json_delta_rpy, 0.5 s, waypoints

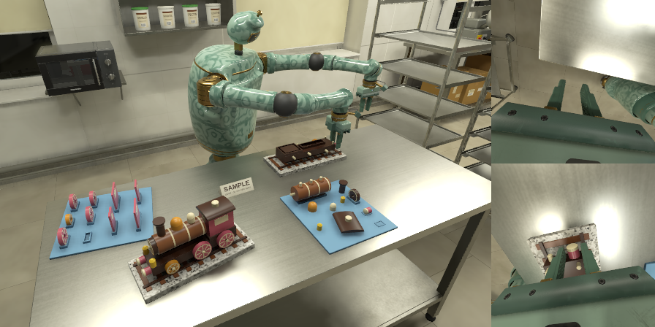R 572 -1 60, 1 0 -100, 76 -65 0, 30. L 643 375 100, 0 0 -100, -65 -76 0, 30. Base. Camera 747 -1293 719, -37 77 -52, 91 42 -1

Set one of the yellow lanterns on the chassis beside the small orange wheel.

{"right": {"position": {"x": 0.9, "y": -2.2, "z": 30.7}, "rotation": {"roll": 0.0, "pitch": 0.1, "yaw": 0.5}}, "left": {"position": {"x": -0.2, "y": -0.2, "z": 0.2}}}
